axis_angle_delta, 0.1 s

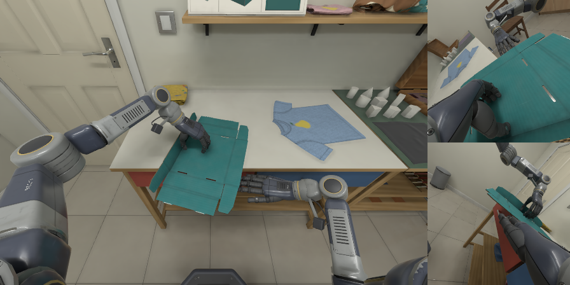R 387 -165 728, 11 36 -93, 27 89 37, 30, tips 56 104 74, 26 144 96, 4 153 102, -18 145 97, -40 121 88. L 562 77 818, 1 3 -100, 12 99 3, 58, tips 15 -10 124, 21 -83 125, 4 -83 125, -12 -84 122, -28 -87 109. Base. Head 0 46. Camera 112 0 1316, 70 0 -72, 0 -100 0

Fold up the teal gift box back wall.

right position: 0.1 0.0 0.0; rotation: 0.03 0.99 0.16 0.1; gripper: 3.0; thumb: 0.0 0.0 0.0; index: 0.0 0.0 0.0; middle: 0.0 0.0 0.0; ring: 0.0 0.0 0.1; little: -0.1 0.2 -0.3
left position: 0.0 0.1 -1.6; rotation: 0.99 0.14 -0.04 1.0; gripper: 5.9; thumb: 0.0 -0.1 0.0; index: -0.1 -0.2 0.0; middle: 0.0 -0.1 0.0; ring: 0.0 0.0 0.0; little: 0.0 0.0 0.0
base: 0.0 0.0 0.0
head: 0.0 -0.1
